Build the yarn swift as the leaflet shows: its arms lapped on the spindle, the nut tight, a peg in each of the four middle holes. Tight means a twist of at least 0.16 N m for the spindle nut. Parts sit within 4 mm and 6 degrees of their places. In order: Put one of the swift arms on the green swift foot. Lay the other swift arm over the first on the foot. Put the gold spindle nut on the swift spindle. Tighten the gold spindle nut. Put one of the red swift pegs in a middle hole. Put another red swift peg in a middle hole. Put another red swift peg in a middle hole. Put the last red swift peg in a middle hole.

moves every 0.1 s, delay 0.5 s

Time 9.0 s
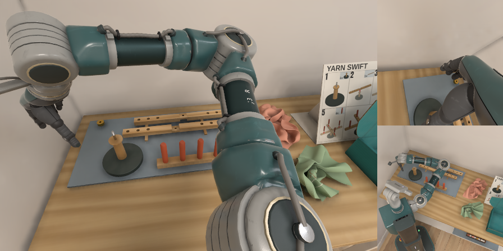C543 R429574320500600500416500554096t515488623i522605624m504606625r488595623l472601604e522541345 E442543

R501500499t500502501i501495501m500498500r500500495l501500495
R507504506500503500500t500507501i501489501m500492500
R515509515500506500500t500511501i500486501m500488500
R524515524500510500500t500513501i500488500m500488500
R530518530500512500500t500512500i500489500m500488500
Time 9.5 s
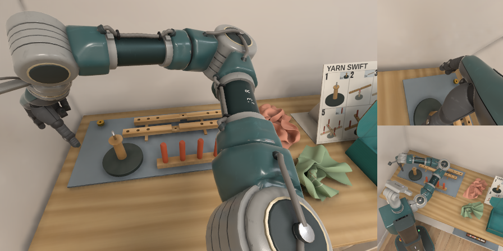C543 R429574320500600500416500554096t515488623i523606624m506606625r490540569l478539563e522541345 E442543

R533521533500513500500t500512500i500489500m500488500
R533521534501514500500t500512500i500488500m500488500
R533522534501514500500t500512500i500495500m500488500
R533521534501514500500t500504500i500495500m500495500
R533521534500514500500t500503500m500495500
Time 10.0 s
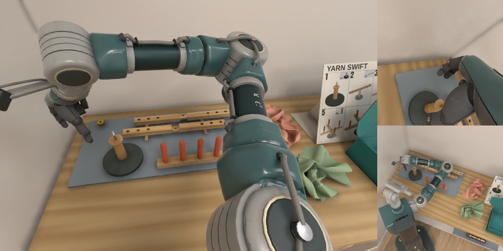C543 R436579328500600500422501563076t515501625i524589626m506593625r490540566l479539560e529545346 E442543

R533522534500514500500t500503500
R533522534501514499500t500507499i500496499m500495499
R532522534501514499500t500501500i500499500m500499500
R532523534500514500500t499500500i500501500
R533523533500514500500t500499500
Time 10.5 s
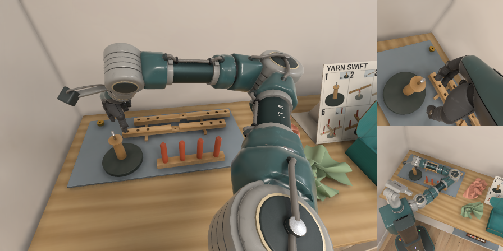C543 R454590347500600500440500580047t515515625i524577626m506578625r490540566l479539560e548553342 E442543

R533523533501513500500i500501500
R531524533501513500500
R529524530501512500500
R526523526500511500500
R519519518500508500500
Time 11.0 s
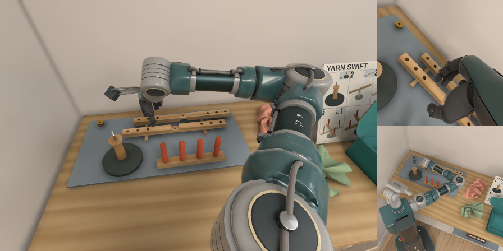C543 R473604368500600499465501594042t515518624i524575625m506575625r490540566l479539560e564557334 E442543

R511514511501505500500
R505510504501502500500
R502506500
R500503499
hold
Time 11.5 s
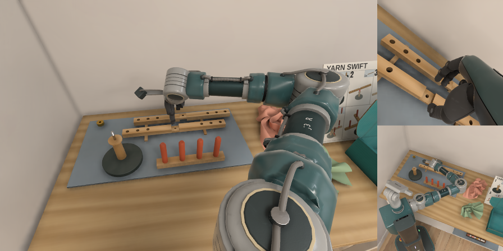C543 R487617383500600499485501599042t515519624i524575625m506575625r490540566l479539560e569557331 E442543

hold
hold
hold
hold
R501498497
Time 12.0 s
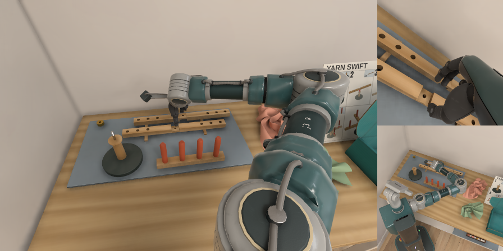C543 R488620384500600500486500599042t515519624i524575625m506575625r490540566l479539560e569557331 E442543

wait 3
R498510500
R497521501
R498526500
R499524499
R500518499
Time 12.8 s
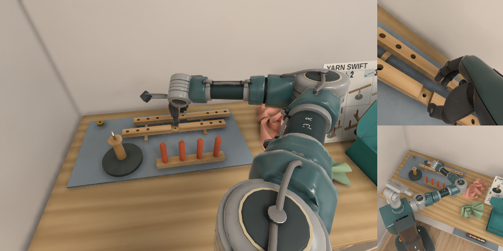C543 R489620384500600500486500599042t515519624i524575625m506575625r490540566l479539560e569557331 E442543

R500511499
R500505499
hold
Rm500501500
hold
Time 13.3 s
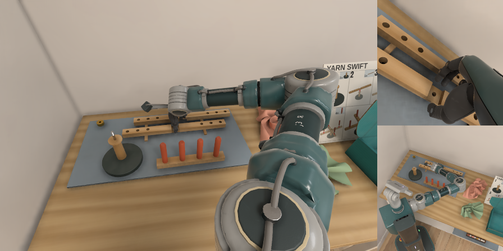C543 R488631384500600500486500599042t515519624i524575625m506575625r490540566l479539560e567558333 E442543

Rt500502500i500497500m500498500
Rt500508500i500492500m500492500
Rt500511500i500488500m500488500
Rt500511500i500488500m500488500
Rt500501500i500491500m500494500
R501499498t500506498i499498499m500498498l500500499
Rt501515496i499497498m500496497r500500497l501500497
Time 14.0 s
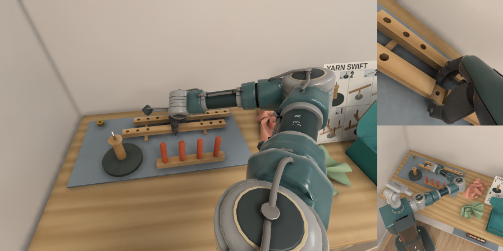C543 R488633384500600500486500599039t515520624i524574625m506573625r490540566l479539560e566558333 E442543

Rt502521494i498495497m500494496
Rt502519495r500500497l501501497
Rt502519495i499490497m500489496r500500497l501501497
hold
Rt501518495r500500497l500500498
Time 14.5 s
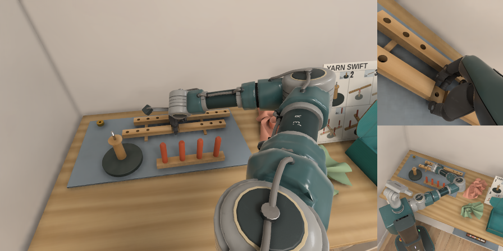C543 R488633384500600500486500599027t515524625i524565626m506565626r490540566l478539559e566558333 E442543

Rm499490497r500501497l500500498
R500497499
R500487499r500501498l500501498
R499474498
R496460495500498500500
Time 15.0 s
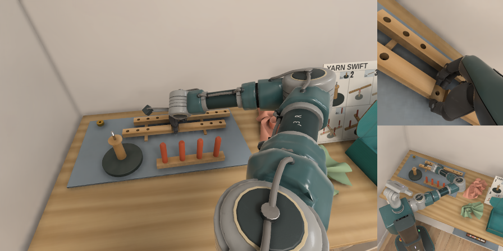C543 R488633384500600500486500599025t516526624i524566625m507566625r490540561l479540554e566558333 E442543

R493451493500496500500r500501499l500501499
R487449488500493500500
R481453483500491500500
R473459478500487500500r500501499
R468466474500485500500
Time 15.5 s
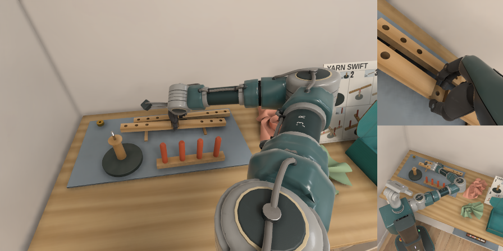C543 R487626384500600500486500599025t515526624i524566625m506566626r490541558l478541552e567557332 E442543

R465473471500483500500
R464479470500482500500
R464485470500482500500
R464489470500482500500
R463490470500482500500
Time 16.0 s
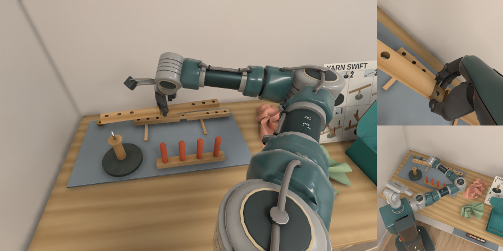C543 R477602376500600500469500595025t515526624i524566625m506566626r490542556l478542551e567557333 E442543

R464492469500482500500e476496509
R466495471500483501500e478495508
R470498474500485501500e479496506
R479503482500489500500
R487506489500493500500
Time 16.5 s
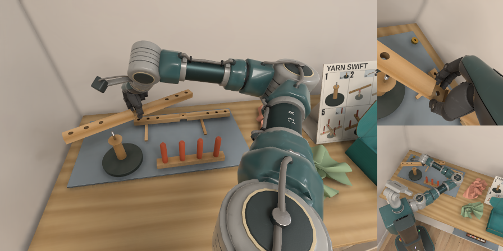C543 R456593360501600500438500578025t515526624i524566625m506566626r490542556l478542551e553556340 E442543

R495507494
R499506497
hold
hold
hold
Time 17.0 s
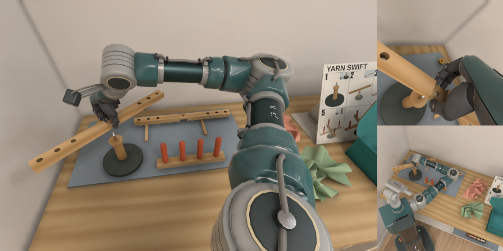C543 R443594349501600500422500562025t515526624i524566625m506566626r490542556l478542551e545555343 E442543

R500502497501500499500
R500504497503500498500
R501505497503500498500
R501503497502500498500
hold
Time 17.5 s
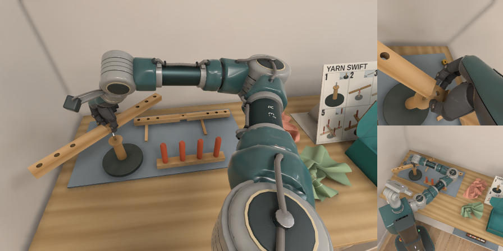C543 R442596349500600500421500561025t515526624i524566625m506566626r490542556l478542551e544556343 E442543

hold
hold
R500501499499500500500
R500504499t502519495m499489496r499501499
R500505499
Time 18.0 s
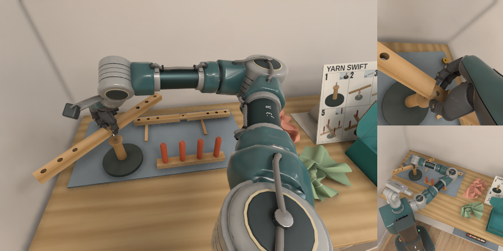C543 R442598348504600504421501561025t515526624i524566625m506566626r490542556l478542551e542556344 E442543

R501505499
R501505499500500501500
R500505498
R500505498
R500505498
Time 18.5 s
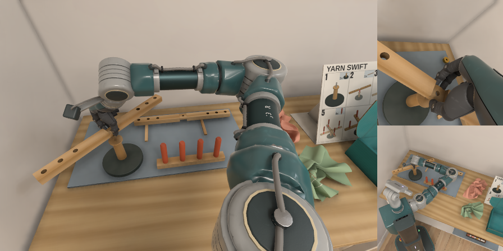C543 R442600348504600503421501561025t515526624i524566625m506566626r490543556l478542551e542556344 E442543

hold
hold
R500498499
R500495499
R500496499499500500500
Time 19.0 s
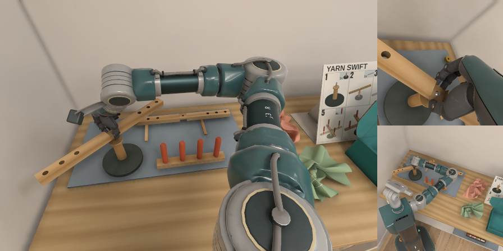C543 R442603348503600503421501561025t516526624i524566625m506565626r489543556l478542551e543557344 E442543

hold
R500501499
R500502498
hold
hold
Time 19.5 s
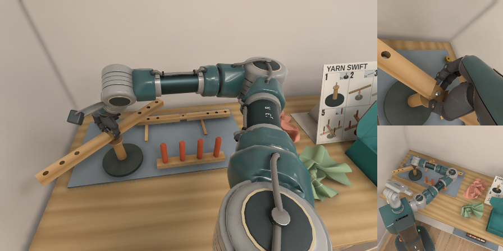C543 R442602348503600502421501561025t516526624i524566625m506565626r489543556l478542551e543557344 E442543

hold
hold
R500505498
R500510498501500499500
R501510498
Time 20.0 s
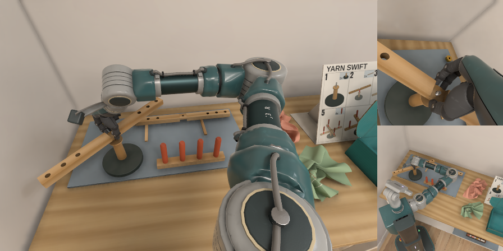C543 R442603348503600502421502561025t516526624i524566625m506565626r489543556l478542551e543557344 E442543

R500506499501500499500
R500503499501500500500
hold
Rt500519494i499492498
hold
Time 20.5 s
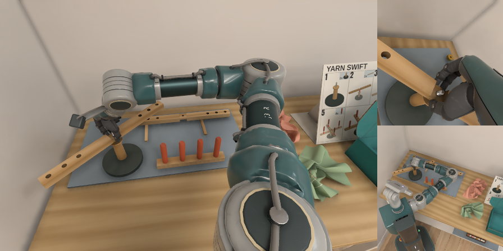C543 R442607348504600502421502561025t516526624i524566625m505565626r489543556l478542551e542558344 E442543

Rt500515496i499494499m500492497
Rt500505499i500498499m500497499
Rt500499500i500501500m500501500
Rt500499500i500501500
Rt500499500i500502500m500502500
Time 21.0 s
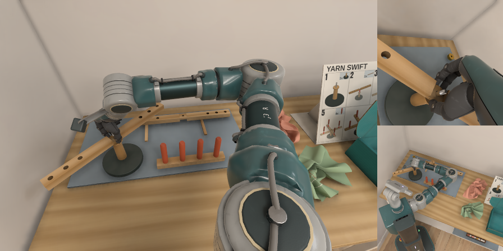C543 R442608348504600503421501561025t516526624i524566625m505565626r489543556l478542551e542558344 E442543

Rt500498500i500503500m500503500
Rt500495500i500506500m500508500r500499501l500499501
Rt500494500i500507500m500509500r500499502
Rt500496500m500506500r500498506l501498505
Rt500499500m501502500r500499504l501499503
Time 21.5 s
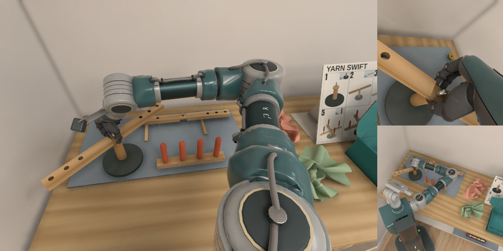C543 R442608348504600503421501561029t515523624i524567625m506566626r489543556l478542551e542558344 E442543

Rl501499506
Rr501498503
Rr501498503l500500504
Rr500499503
R500497498
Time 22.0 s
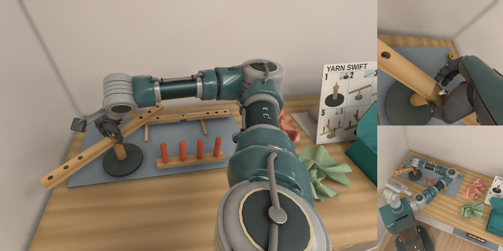C543 R442608348504600503421501561043t515518624i524575625m506576626r490541560l478540554e542558344 E442543

R500487498r500501501
R502475500r500501501
R513471510500504500500r500501501
R525475521500509500500r500500501
R535484529500513501500r500500501
